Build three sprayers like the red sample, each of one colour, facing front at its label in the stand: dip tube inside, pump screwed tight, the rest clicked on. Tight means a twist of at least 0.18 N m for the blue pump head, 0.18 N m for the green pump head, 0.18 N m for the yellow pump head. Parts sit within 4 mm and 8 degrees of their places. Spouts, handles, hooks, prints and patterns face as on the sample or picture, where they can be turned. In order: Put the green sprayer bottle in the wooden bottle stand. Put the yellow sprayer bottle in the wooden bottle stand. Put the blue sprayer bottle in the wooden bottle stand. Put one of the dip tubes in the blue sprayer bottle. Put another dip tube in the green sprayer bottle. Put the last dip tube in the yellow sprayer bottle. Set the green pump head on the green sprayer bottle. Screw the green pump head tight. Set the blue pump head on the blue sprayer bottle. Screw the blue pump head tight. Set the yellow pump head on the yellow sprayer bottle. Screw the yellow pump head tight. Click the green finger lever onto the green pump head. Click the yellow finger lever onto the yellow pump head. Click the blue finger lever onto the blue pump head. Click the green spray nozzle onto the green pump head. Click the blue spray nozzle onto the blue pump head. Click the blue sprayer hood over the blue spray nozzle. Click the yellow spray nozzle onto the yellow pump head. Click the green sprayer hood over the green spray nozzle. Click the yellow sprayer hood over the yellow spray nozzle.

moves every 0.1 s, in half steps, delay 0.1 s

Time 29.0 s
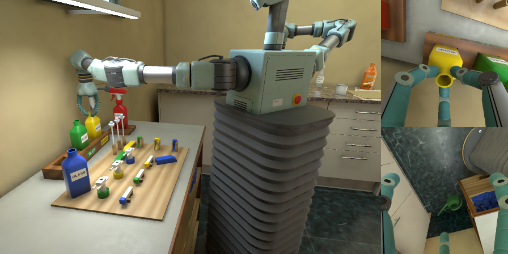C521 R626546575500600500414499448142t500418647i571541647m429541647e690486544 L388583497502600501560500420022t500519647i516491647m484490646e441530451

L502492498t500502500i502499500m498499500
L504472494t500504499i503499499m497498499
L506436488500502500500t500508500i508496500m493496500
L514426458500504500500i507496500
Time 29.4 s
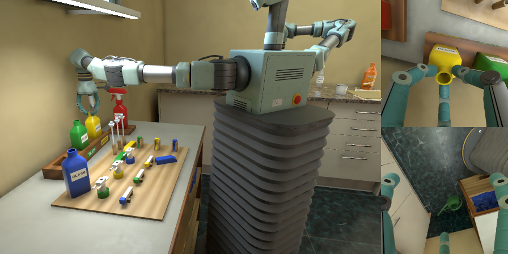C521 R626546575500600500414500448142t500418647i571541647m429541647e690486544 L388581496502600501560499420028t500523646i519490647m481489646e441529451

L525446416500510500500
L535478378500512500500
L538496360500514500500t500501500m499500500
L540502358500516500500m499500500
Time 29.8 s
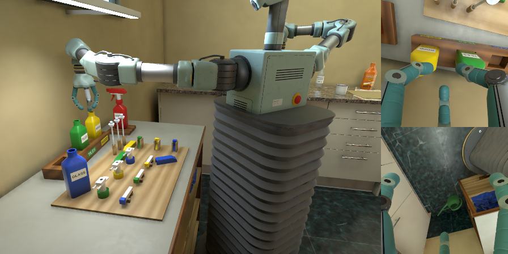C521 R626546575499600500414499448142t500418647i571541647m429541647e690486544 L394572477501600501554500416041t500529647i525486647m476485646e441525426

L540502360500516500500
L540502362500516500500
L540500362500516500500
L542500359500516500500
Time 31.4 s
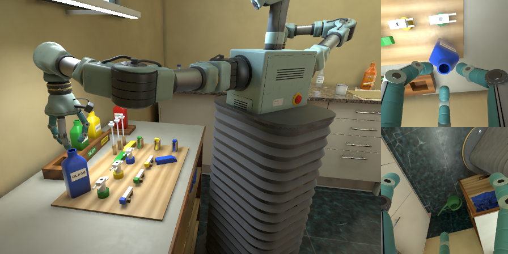C521 R626546575500600500414500448142t500418647i571541647m429541647e690485544 L415574400500600500527500404042t500529647i525486647m475485647e476524367

L500522500
L500544500502500500500
L500550502
L500538500
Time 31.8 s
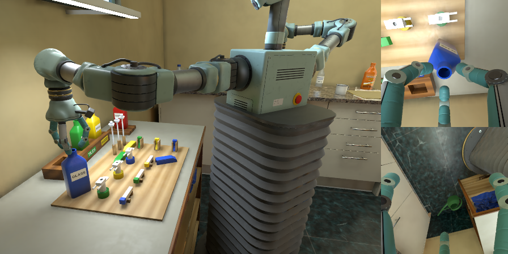C521 R626546575500600500414500448142t500418647i571541647m429541647e690486544 L414580400500600500527500404042t500529647i525486647m475485647e476525367

L502520500
hold
hold
hold
Lt500495500i495503500m504503500
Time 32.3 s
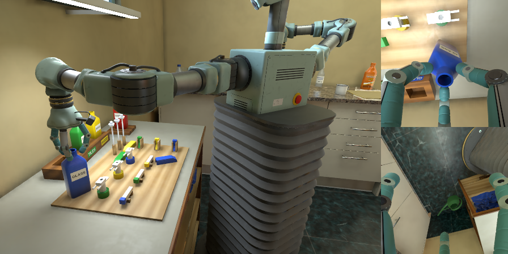C521 R626546575500600500414500448142t500418647i571541647m429541647e690486544 L414584400500600501527500404042t500529647i525486647m475485647e476527367

hold
Lt500495500i495503500m504503500
Lt500495500i495503500m504502500
Lt500495500i495503500m504502500
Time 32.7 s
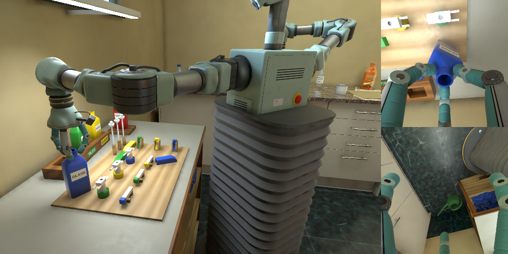C521 R626546575500600500414500448142t500418647i571541647m429541647e690486544 L414584400500600501527500404030t500523647i520489647m480489647e476527367

Lt500495500i494503500m504502500
Lt500495500i494503499m504502500
Lt500499500i498501499m501500500
Lt500494497i492505495m508504496
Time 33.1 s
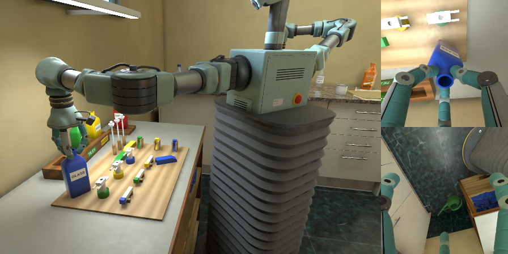C521 R626546575500600500414500448142t500418647i571541647m429541647e690486544 L414584400500600501527500404023t500519647i516491648m482490647e476527367

Lt500489494i485509491m515509492
Lt500485492i480511488m520511488
Lt500488494i484509491m517509491
L502482500t500491496i487507494m514508493
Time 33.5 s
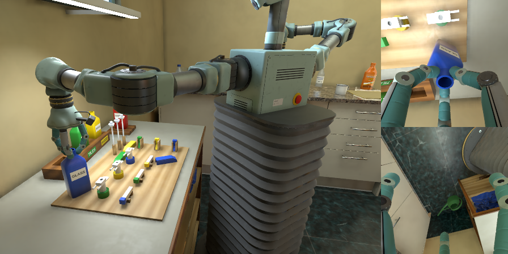C521 R626546575500600500414500448142t500418647i571541647m429541647e690486544 L414584400500600500527500404020t500517646i515492646m483490646e476527367

L502452500
L490434512500492500500
L472434534500480500500
L449450561500466500500e437492557
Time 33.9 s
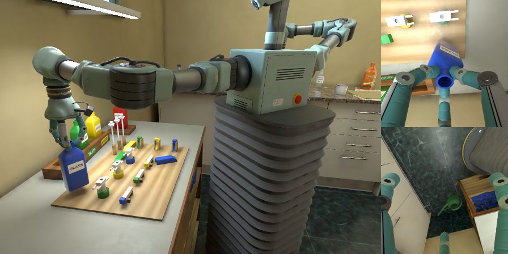C521 R626546574500600500414500448142t500418647i571541647m429541647e690485544 L412574403500600501532501405020t500517646i515492647m483490646e473523369

L431468581500454500500t500489495i485508492m515509492e421504577
L419484593500448500500t500488494i483509490m517510490e417508593
L415490595498448500500t500491496i487507493m514508493e415510605
L419496591498452502500
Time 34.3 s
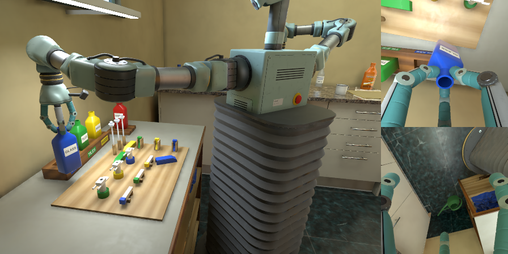C521 R626546575500600500414500448142t500418647i571541647m429541647e690486544 L397571419501600500560500420020t500517646i515492646m483490646e458524386

L427496583500456502500t500489495i485507492m516509492
L443500569500466502500t500488494i483508491m517510490
L459500548500476502500t500486493i482509489m519511489
L476498528500488502500t500488495i485508492m517509491
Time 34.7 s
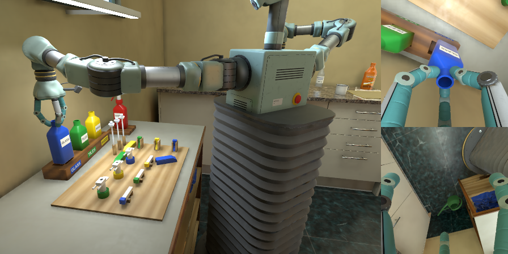C521 R626546575500600500414500448142t500418647i571541647m429541647e690486544 L385571433501600500577500437020t500517646i514492646m483491646e448526404

L490496512500494502500t500491496i487506494m514508493
hold
hold
hold
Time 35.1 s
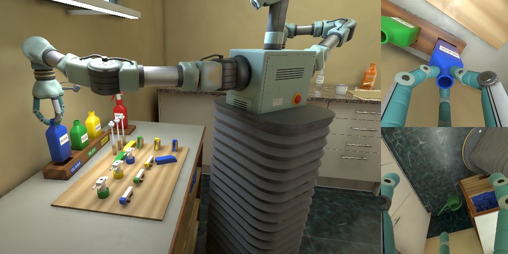C521 R626546574500600500414500448142t500418647i571541647m429541647e690486544 L383571435500600500579500439020t500518646i515492647m483491646e446526406

L504506498500502502500
L506514500500504504500
L508520500
L506524500
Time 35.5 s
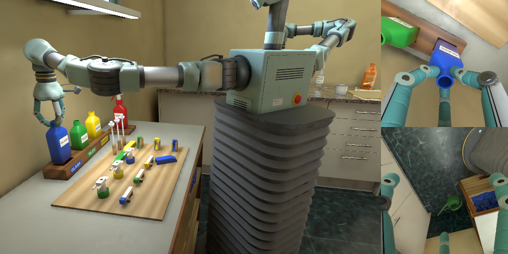C521 R626546575500600500414500448142t500418647i571541647m429541647e690486544 L384573435499600500578501438020t500518646i515492647m483491646e447526405

L504534500
L504544500
L504542500
L502530498
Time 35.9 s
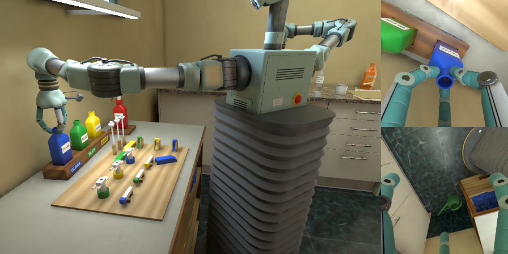C521 R626546575500600500414500448142t500418647i571541647m429541647e690486544 L384581435498600500578501437020t500518646i515492647m483491646e448527403

L502514498
hold
Lt500490495i486507493m515508492
Lt500488495i484508492m517509491
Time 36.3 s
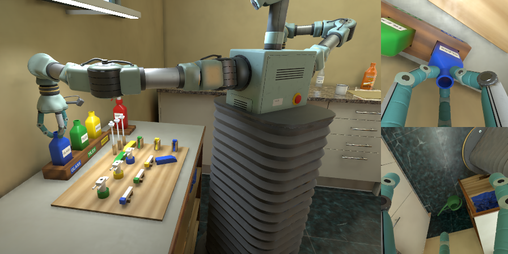C521 R626546575500600500414500448142t500418647i571541647m429541647e690486544 L384584435498600500578501437020t500517646i515492647m483491646e448528403

Lt500491496i487507494m514507493
Lt500495498i493503497m507504497
Lt500501500i499500500m500501500
L502496500t500502500i501499500m499500500
L502494498t500503500i502499500m498499500
L506474500500504500500t500503500i503498500m497498500
L510438504500508500500t500507500i509495500m494496500
L528426522500526500500i507496500m495497500
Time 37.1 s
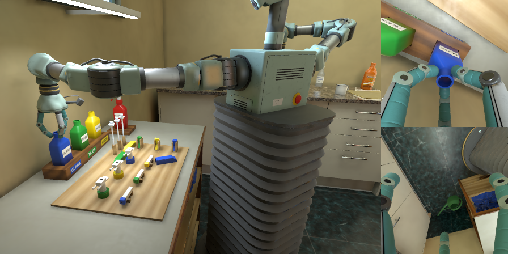C521 R626546575500600500414500448142t500418647i571541647m429541647e690486544 L384583435498600500577501437026t500521646i517490647m480489647e448528403

L559444547500556500500t500505500m498498500
L583474567498582500500
L595492575498594498500
L595500577498596498500
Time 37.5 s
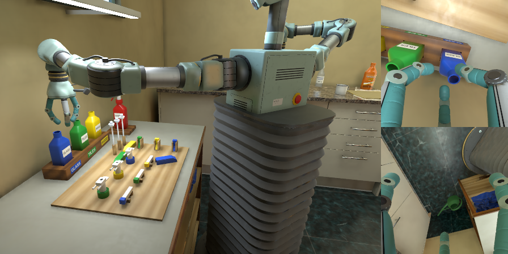C521 R626546575500600500414500448142t500418647i571541647m429541647e690486544 L393573442498600500554501416039t500527646i524486647m476486647e449526400

L595500577500596498500
L593500577500594498500
L591500573500592498500
L579500563500578498500
